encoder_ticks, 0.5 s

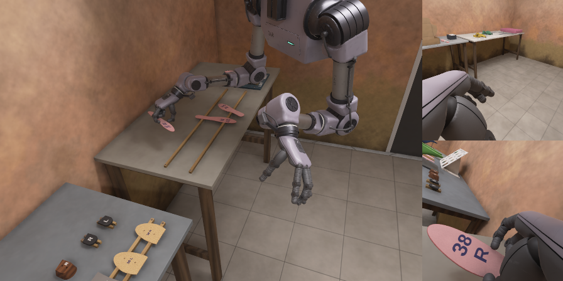R joints -9 15 109 24 -43 -5, 493 -300 913, 32 13 -94, 93 12 34, 21, tips 15 22 108, 23 71 109, 5 44 67, -12 41 60, -27 39 54. L joints -18 -3 133 -51 -88 105, 328 399 1053, 58 21 -79, 27 -96 -5, 96, tips 15 12 123, 26 -105 124, 5 -106 125, -16 -106 122, -40 -102 103. Torso joints 639. Base. Camera 657 873 1628, -25 -77 -58, -93 37 -9
1949,2214,3285,2320,1557,1989,21,15,22,108,23,71,109,5,44,67,-12,41,60,-27,39,54,1844,2009,3567,1473,1051,3245,96,15,12,123,26,-105,124,5,-106,125,-16,-106,122,-40,-102,103,639,0,0,2048

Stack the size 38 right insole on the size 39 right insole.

1867,2202,3282,1927,1728,2384,18,16,24,107,23,68,108,5,44,67,-11,41,60,-27,39,54,1844,2008,3566,1471,1051,3245,96,15,12,123,26,-105,124,5,-106,125,-16,-106,122,-40,-102,103,639,0,0,2048
